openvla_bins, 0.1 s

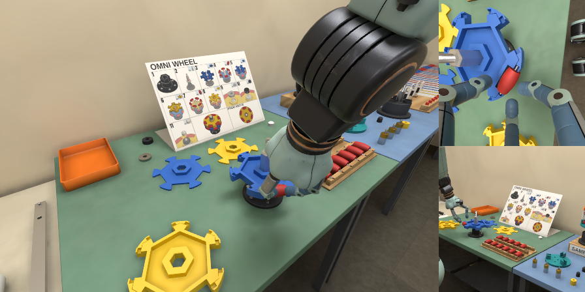R 114 74 390, 0 57 82, 8 82 -57, 32, tips 0 -38 147, 15 9 147, -15 8 147. Base. Camera 376, -2 -86 -51

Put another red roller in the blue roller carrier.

139 117 139 121 135 139 57 128 128 128 128 128 128 128 128 128 128 128 128
